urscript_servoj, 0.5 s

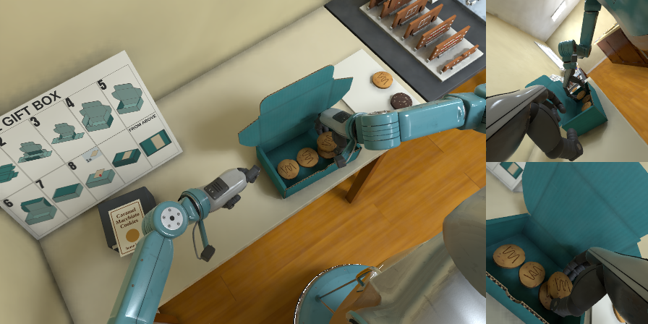R joints 56 27 -70 119 20 -98 74, 457 -75 56, 0 -1 -100, 100 -2 0, 48, tips 15 13 124, 21 77 125, 4 76 125. L joints 64 69 -72 111 129 -38 -67, 432 176 119, 10 -41 -91, -21 88 -42, 22, tips 17 -21 107, 17 -73 107, 7 -44 74. Torso joints 294. Base. Camera 162 284 900, 38 -16 -91, -50 -86 -6
servoj([0.9763, 0.4646, -1.2156, 2.0735, 0.3405, -1.7104, 1.2929]) # right
rq_move(127) # right
set_thumb([0.015, 0.013, 0.124]) # right
set_index([0.021, 0.077, 0.125]) # right
set_middle([0.004, 0.076, 0.125]) # right
servoj([1.1091, 1.2089, -1.2613, 1.9456, 2.2502, -0.6622, -1.1687]) # left
rq_move(197) # left
set_thumb([0.017, -0.021, 0.107]) # left
set_index([0.017, -0.073, 0.107]) # left
set_middle([0.007, -0.044, 0.074]) # left
set_torso([0.294])
set_base([0.000, 0.000, 0.0000])

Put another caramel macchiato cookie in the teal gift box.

servoj([0.9264, 0.4719, -1.2441, 2.0229, 0.2813, -1.6274, 1.2969]) # right
rq_move(166) # right
set_thumb([0.015, 0.027, 0.122]) # right
set_index([0.021, 0.068, 0.124]) # right
set_middle([0.004, 0.072, 0.124]) # right
servoj([1.1086, 1.2080, -1.2608, 1.9440, 2.2512, -0.6628, -1.1697]) # left
rq_move(198) # left
set_index([0.016, -0.073, 0.107]) # left
set_middle([0.006, -0.044, 0.074]) # left
set_base([0.000, 0.000, 0.0003])
